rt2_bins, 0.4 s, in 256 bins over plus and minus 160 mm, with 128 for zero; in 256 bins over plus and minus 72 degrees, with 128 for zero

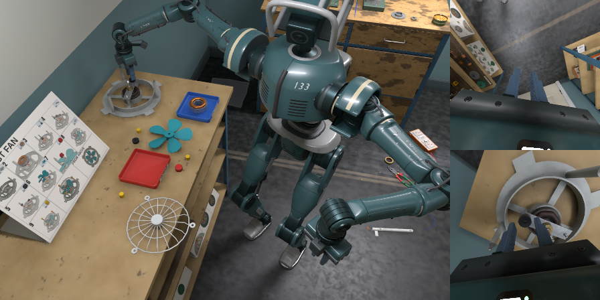R 224 -726 89, 0 0 -100, 26 97 0, 36. L 429 366 149, 0 0 -100, 20 98 0, 20. Base. Camera 903 475 1065, -48 -45 -75, -67 74 -2

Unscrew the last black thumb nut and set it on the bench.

0 128 128 114 128 128 128 171 128 128 128 128 128 128 209 128 128 128
